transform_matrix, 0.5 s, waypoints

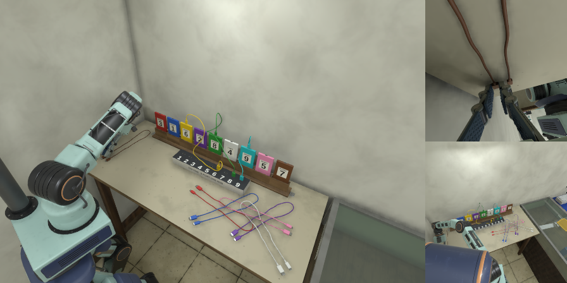R 303 394 23, -73 -13 -67, 17 -99 0, 15. Base. Camera -19 -635 865, 57 53 -62, 70 -72 3
matrix: 0.658 0.169 -0.733 0.303 0.114 -0.986 -0.125 0.394 -0.744 -0.001 -0.668 0.023; gripper: 0.015
base: 0.000 0.000 0.000

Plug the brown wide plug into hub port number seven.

matrix: 0.696 0.173 -0.697 0.309 0.122 -0.985 -0.122 0.382 -0.708 -0.001 -0.706 0.091; gripper: 0.000
